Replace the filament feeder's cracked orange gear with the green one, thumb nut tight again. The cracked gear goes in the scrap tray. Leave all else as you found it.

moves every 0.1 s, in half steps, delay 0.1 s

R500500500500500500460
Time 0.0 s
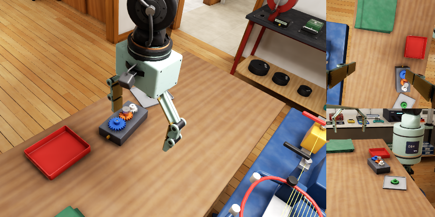C543 R500624364500600500424500565176e412462376

R497502510500510500460
R494506525500528500460
R490510545500546500500
R484514559500558500460
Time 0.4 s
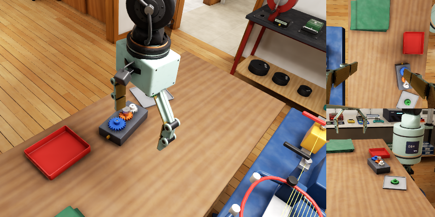C543 R500625368500600500435500576159e412462377

R484516565500566500460
R484516565500568500460
R484518565502568500460
R484518565502568500460
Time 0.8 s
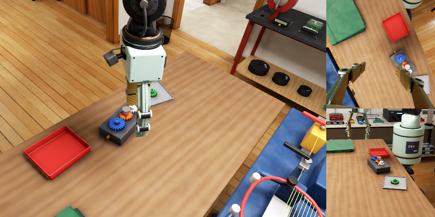C543 R496628380500600499472501596117e412461384

R482520565502568500460
R484520563502568500460
R487518553502558500472
R490516539504542500500
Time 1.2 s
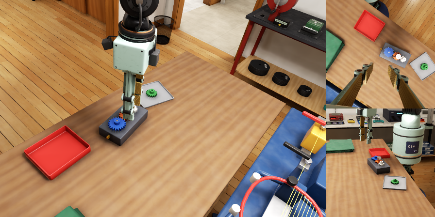C543 R492633395500600499529501596052e412461391

R494510524504526500500
hold
hold
hold
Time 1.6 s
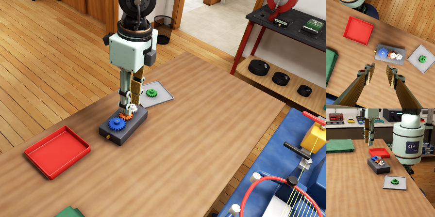C543 R491635399500600499544501590046e413462394

hold
hold
hold
R497504512500528500500
R496508524500556500500
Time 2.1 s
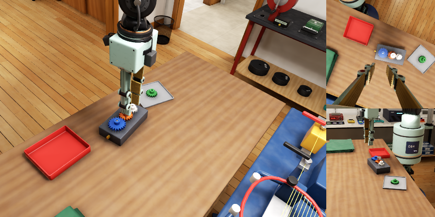C543 R491635399500600500544500590046e413462394

R493512529500568500500
R493512527500568500500
R493512527500570500500
R493512527500570500500
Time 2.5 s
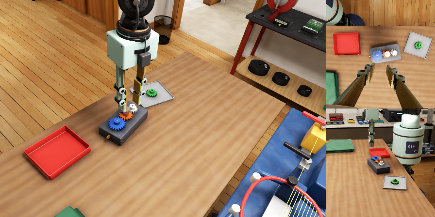C543 R490637404500600500579500561046e414462397

R495514526500570500500
R495516526502570500500
R495518528502570500500
R494518525500570500500
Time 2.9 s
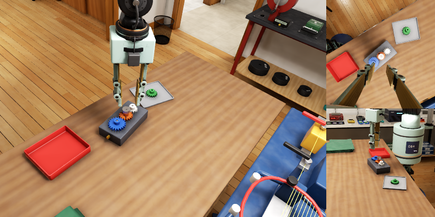C543 R489639410500600499598500519046e415464400

R494518524500568498500
R496520522502568498500
R496522518502570500500
R496526516500570500500
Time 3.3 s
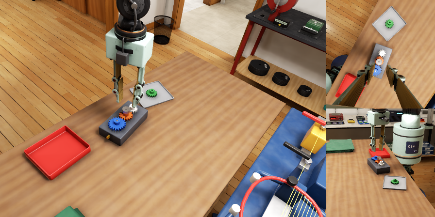C543 R488644416500600500592500461046e417465404

R497528510500564500500
R497524506502556500500
R500514502502534500500
hold
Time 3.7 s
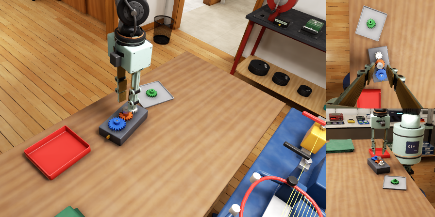C543 R487650418500600500564500423046e421468406

hold
hold
hold
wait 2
R498512502
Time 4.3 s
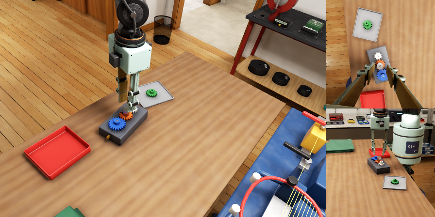C543 R487650418500600500560500420046e421468405

R498522502
R498530502
R498526502
R500520502
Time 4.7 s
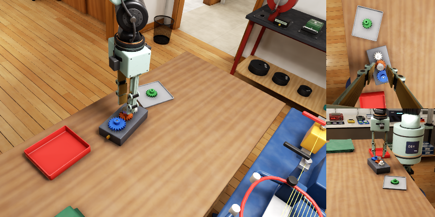C543 R487654418499600500560500420046e424470406

R500514500
R500508500
hold
hold
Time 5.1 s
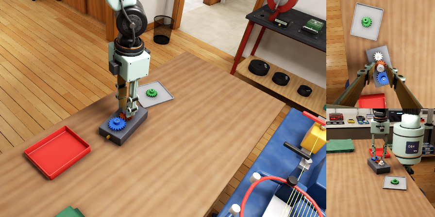C543 R487657418500600500560500420046e426472407

R500500500500500500460
R500500500500500500460
R500500500500500500460
R498500500500500500460
R500500500500500500470
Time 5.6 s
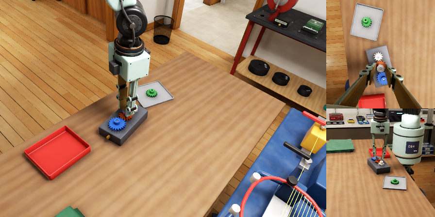C543 R487657419500600500560500420037e426472407

hold
hold
hold
R500500500500466500500
R500500500500432500500
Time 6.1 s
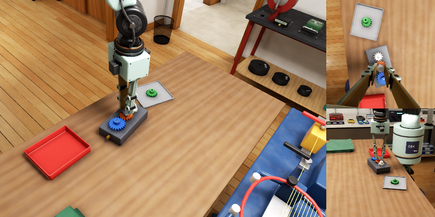C543 R487657419500600500560500420027e426472407

R500500500500418500500
R500500500500418500500
R500500500500418500500
R500500500500418500500
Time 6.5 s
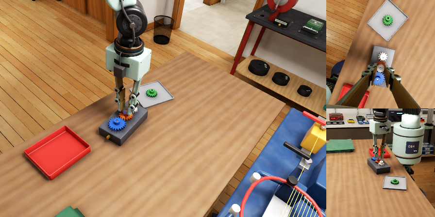C543 R487657419500600500593500464027e426472407

R500500500500416500500
R500500500500416500500
R500500500500418500500
R500500500500418500500
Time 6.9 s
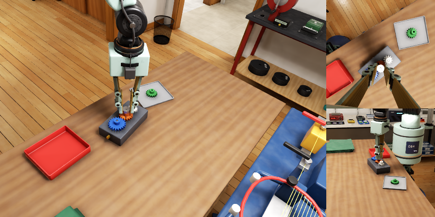C543 R487657419500600500597500526027e426472407

R500500500500418500500
R500500500500418500500
R500500500500418500500
R500500500500418500500
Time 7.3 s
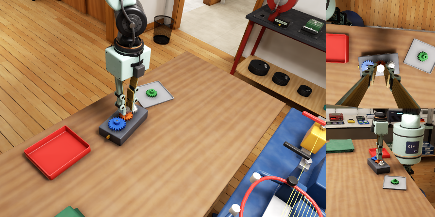C543 R487657419500600500564500577027e426472407

R500500500500416500500
R500500500500416500500
R500500500500418500500
R500500500500418500500
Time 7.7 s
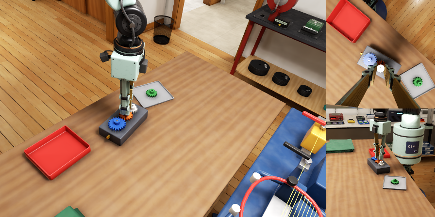C543 R487657419500600500514500599027e426472407

R500500500500418500500
R500500500500418500500
R500500500500418500500
R500500500500418500500
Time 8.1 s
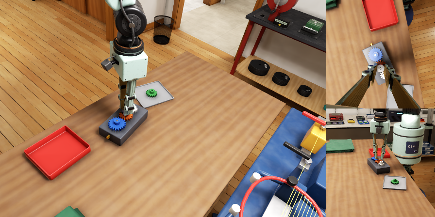C543 R487657418500600500454500589027e426472407

R500500500500418500500
R500500500500416500500
R500500500500416500500
R500500500500418500500
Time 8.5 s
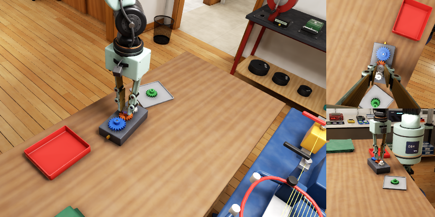C543 R487657418500600500408500538027e426472407

R500500500500418500500
R500500500500418500500
R500500500500418500500
R500500500500418500500
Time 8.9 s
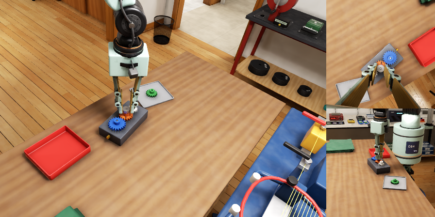C543 R487657418500600500403500477027e426472407

R500500500500416500500
R500500500500416500500
R500500500500418500500
R500500500500418500500
